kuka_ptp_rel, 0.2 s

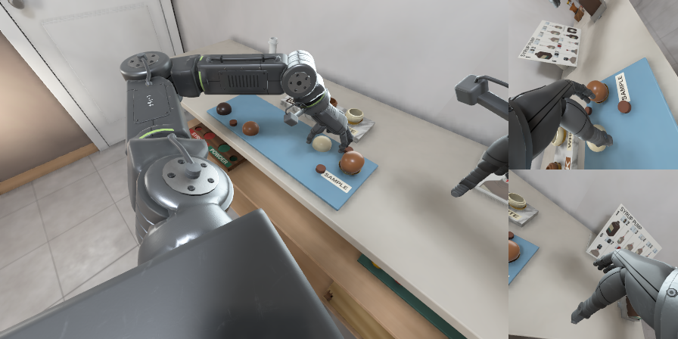R joints 138 5 -112 100 -83 67 -88, 468 74 206, 0 0 -100, 100 0 0, 81, tips 13 -10 103, 18 89 104, 3 90 105, -11 90 102, -24 88 86. L joints 66 91 -62 125 92 -55 -17, 434 324 82, 13 13 -98, -68 73 0, 70, tips 13 2 105, 20 -80 105, 5 -80 105, -8 -34 55, -18 -33 50. Torso joints 579. Base. Camera 89 70 444, 30 56 -77, 88 -47 0

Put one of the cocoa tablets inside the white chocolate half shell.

L: PTP_REL {A1 -2.64, A2 -0.36, A3 -2.04, A4 1.20, A5 -1.14, A6 3.71, A7 -4.25}
L: GRIP(69.3)
